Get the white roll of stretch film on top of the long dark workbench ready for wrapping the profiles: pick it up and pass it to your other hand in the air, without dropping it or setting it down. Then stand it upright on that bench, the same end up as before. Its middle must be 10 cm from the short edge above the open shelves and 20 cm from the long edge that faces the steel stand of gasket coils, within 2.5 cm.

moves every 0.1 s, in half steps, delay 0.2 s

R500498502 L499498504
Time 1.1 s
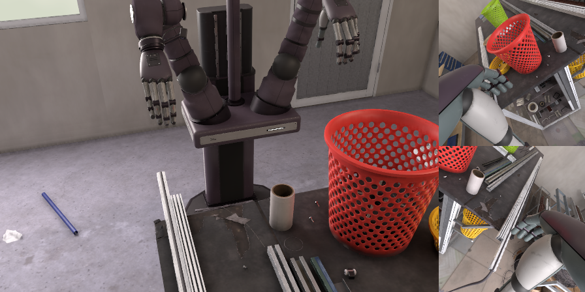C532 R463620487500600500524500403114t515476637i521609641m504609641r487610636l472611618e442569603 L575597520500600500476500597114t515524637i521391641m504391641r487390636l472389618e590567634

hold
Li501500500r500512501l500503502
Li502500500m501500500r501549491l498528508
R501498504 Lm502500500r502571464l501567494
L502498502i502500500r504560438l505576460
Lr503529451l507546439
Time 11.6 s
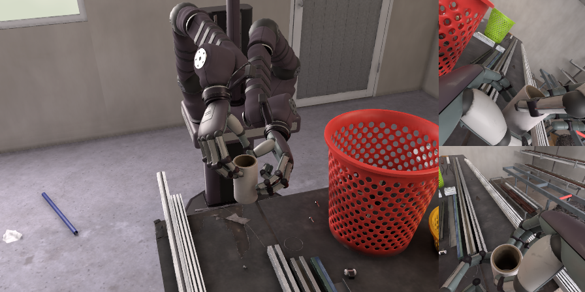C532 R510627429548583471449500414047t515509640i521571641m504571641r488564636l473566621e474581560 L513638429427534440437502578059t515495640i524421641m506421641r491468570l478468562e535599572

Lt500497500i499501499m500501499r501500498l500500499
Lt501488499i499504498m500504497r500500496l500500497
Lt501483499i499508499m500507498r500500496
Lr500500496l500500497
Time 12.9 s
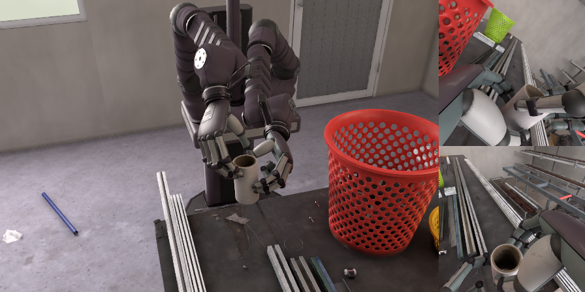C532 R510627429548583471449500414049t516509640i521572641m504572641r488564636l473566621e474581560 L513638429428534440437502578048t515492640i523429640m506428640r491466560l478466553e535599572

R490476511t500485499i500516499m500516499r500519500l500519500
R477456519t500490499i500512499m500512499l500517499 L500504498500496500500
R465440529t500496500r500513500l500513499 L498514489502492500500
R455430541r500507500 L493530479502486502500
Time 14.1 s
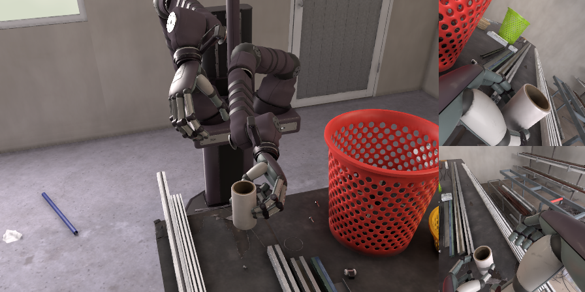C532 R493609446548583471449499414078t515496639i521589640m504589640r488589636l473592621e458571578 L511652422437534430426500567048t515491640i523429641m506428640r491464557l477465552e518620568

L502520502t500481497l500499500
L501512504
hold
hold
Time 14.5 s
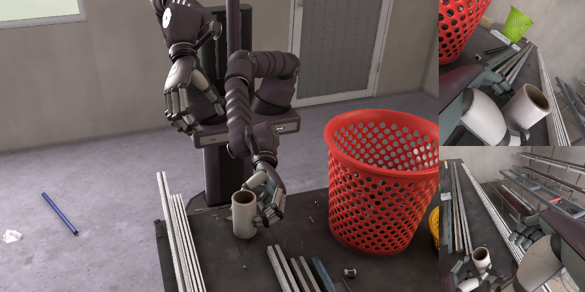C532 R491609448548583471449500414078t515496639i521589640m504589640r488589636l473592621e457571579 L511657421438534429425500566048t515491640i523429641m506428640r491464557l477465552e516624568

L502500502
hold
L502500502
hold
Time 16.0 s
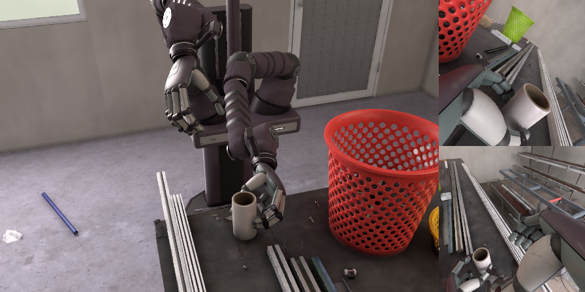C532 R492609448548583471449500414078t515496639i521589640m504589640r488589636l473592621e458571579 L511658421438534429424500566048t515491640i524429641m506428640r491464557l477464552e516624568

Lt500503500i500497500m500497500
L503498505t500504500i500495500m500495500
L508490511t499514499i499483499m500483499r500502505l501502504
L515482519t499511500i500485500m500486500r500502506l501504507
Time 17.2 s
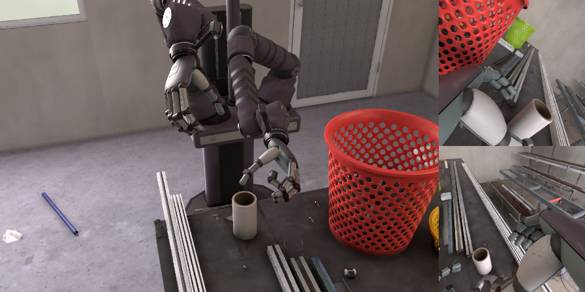C532 R492609448548583471449500414078t515496639i521589640m504589640r488589636l473592621e457571579 L520647436439534429424501565078t515505640i523412641m506411641r491468570l478469562e517605578

L513460561e508450552
L510468550e507460542
L507478533e506476527
Le504488513
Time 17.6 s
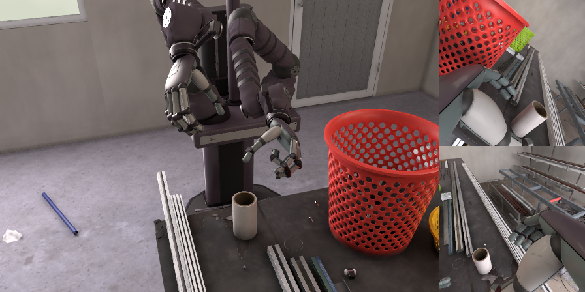C532 R492609448548583471449500414078t515496639i521589640m504589640r488589636l473592621e458571579 L523639449439534429424501565078t515505640i523412641m506411641r491468570l478469562e518592590

hold
hold
hold
hold
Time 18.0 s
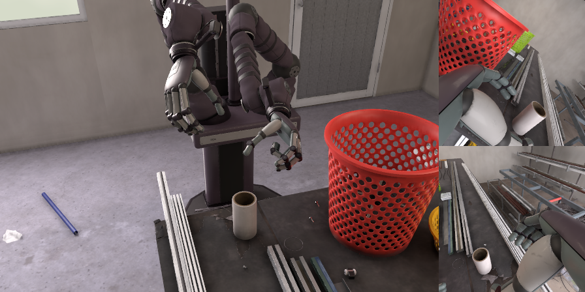C532 R492609448548583471449500414078t515496639i521589640m504589640r488589636l473592621e458571579 L523638451439534429424501565078t515505640i523412641m506411641r491468570l478469562e519591592

hold
hold
hold
hold
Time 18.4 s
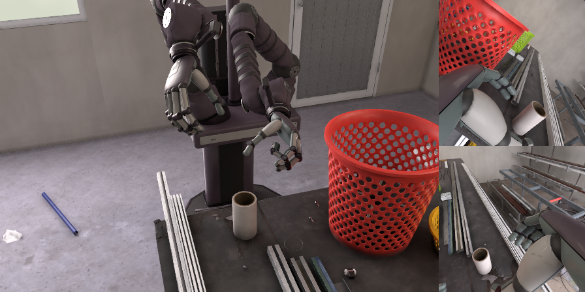C532 R492609448548583471449500414078t515496639i521589640m504589640r488589636l473592621e458571579 L523638451439534429424500565078t515505640i523412641m506411641r491468570l478469562e519591592

hold
hold
hold
hold
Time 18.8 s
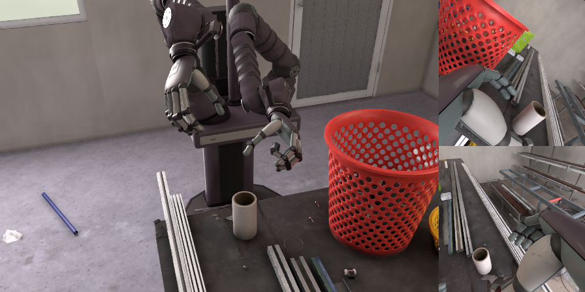C532 R492609448548583471449500414078t515496639i521589640m504589640r488589636l473592621e458571579 L523638451439534429424500565078t515505640i523412641m506411641r491468570l478469562e519591592

done
